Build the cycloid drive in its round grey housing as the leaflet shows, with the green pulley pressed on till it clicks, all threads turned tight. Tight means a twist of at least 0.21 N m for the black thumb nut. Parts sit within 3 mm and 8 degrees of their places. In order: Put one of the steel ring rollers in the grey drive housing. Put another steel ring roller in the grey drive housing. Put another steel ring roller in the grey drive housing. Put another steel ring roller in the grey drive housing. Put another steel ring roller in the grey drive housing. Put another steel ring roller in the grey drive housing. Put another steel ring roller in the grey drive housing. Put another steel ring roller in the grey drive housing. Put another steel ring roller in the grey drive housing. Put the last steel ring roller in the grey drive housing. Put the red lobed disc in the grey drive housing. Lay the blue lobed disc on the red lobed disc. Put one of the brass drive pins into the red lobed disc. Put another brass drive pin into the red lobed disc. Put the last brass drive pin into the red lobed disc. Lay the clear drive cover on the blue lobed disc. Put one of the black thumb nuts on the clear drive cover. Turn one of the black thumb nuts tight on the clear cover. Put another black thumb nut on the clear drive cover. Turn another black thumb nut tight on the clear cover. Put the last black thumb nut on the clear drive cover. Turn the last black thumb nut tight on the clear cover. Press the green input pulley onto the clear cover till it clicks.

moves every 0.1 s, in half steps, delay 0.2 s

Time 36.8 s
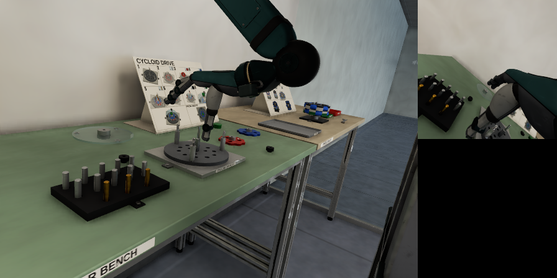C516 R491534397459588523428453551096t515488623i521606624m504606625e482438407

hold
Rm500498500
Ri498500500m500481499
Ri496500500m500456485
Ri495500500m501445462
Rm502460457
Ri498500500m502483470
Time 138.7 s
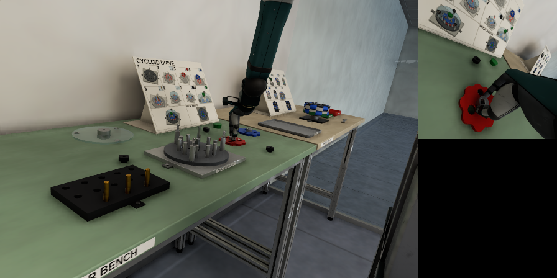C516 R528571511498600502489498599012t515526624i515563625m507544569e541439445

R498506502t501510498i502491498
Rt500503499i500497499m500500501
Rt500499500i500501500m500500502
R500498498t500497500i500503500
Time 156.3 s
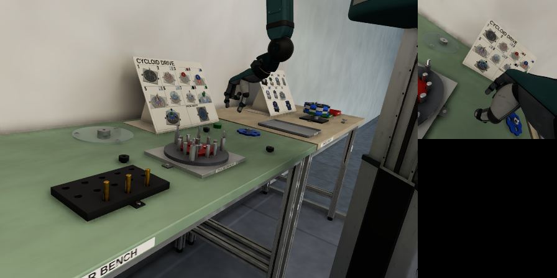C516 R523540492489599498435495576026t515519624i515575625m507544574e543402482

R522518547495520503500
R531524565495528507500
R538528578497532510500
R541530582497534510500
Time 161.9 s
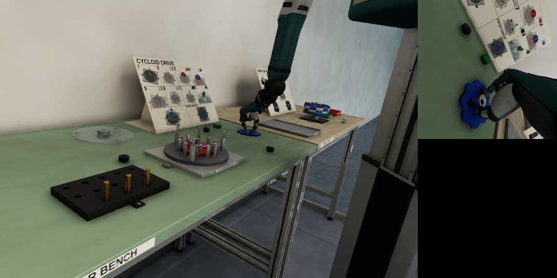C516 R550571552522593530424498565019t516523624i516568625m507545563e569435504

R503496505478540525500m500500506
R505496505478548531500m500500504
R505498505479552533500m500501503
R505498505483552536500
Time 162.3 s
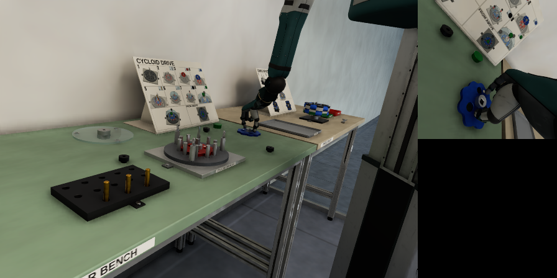C516 R550570552512598512443497582026t516518624i515576625m507543572e571433504

R506498503487552537500
R508500499493550537500
R508500499495544536500
R506500499498534528500
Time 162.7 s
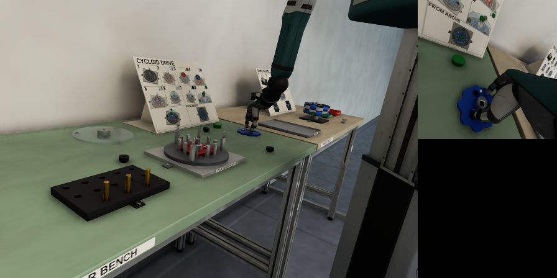C516 R550570552488599500479497598027t516518624i515576625m507544574e573433505

R504500499500522518500
hold
R502500500500502502500
hold
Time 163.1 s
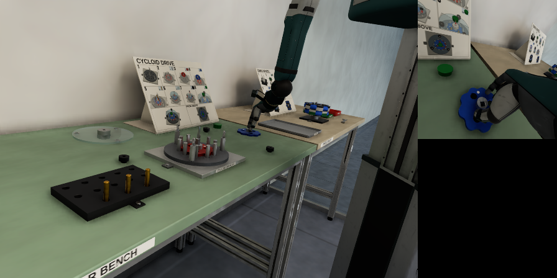C516 R550570552470595503502497600027t516518624i515576625m507544574e575435506

R500502500
hold
hold
hold
R498504498t500502500i501497500
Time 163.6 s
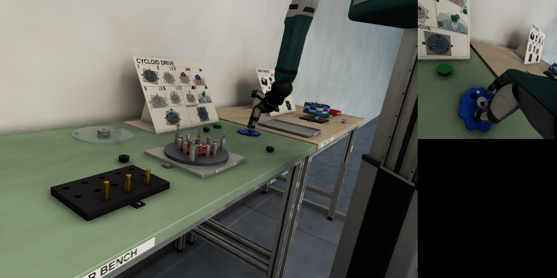C516 R550570552470595503502497600027t516518624i515576625m507544574e575435506

R497508495500502502500t500507499i501493499m500500498
R499506496t499504500i500495500m500500501
Rt499503500i499496500
Rt500502501i500497501
Rt500503500i500495500
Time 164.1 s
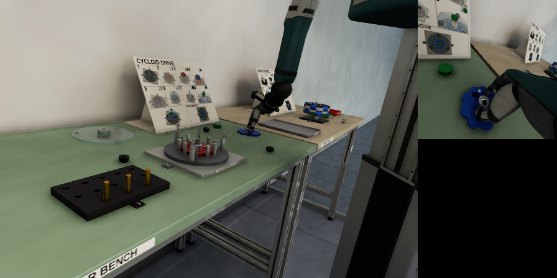C516 R550571552469595503503498600020t515522624i516570625m507544573e575436506

Rt500504500i500494500
Rt500504500i500494500
Rt500504500i500500499
Rt500501500i500496499m499500499
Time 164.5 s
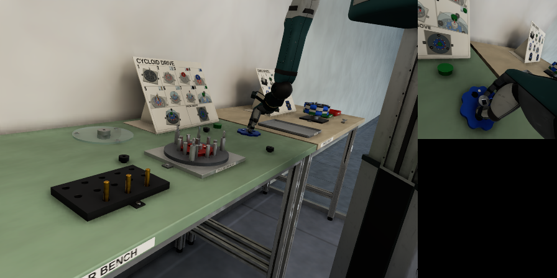C516 R550571551469595503503497600016t515524624i515567626m507544575e575436506

Rt500505499i501492498m500500498
Rt501509498i502487497m500500497
Rt501511497m500500497
R500498500500498500500t501512497i502487497m500500497
R498496498501494494500m500500497
R494492497502486488500m500500497
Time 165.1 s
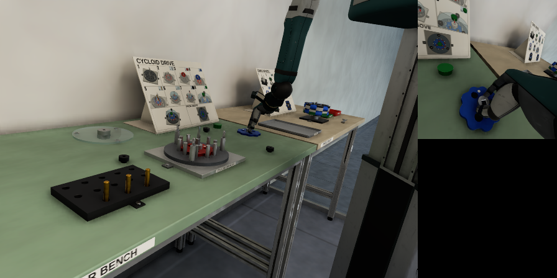C516 R550571551469595503503498600012t515527624i516563625m506544571e575436506

R491486495501472478500m500500497
R487482492502462470500
R485482492507456467500m500500497
R485482490511452467500
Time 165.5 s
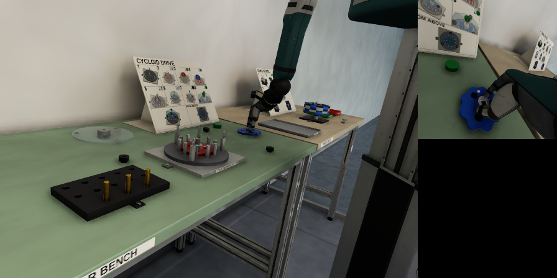C516 R549569550481598500487497599012t515526624i516563626m507544568e574434505

R487484488513452467500m500500497
R486484488515452468500
R486486484516452470500
R488488484520452470500m500501498
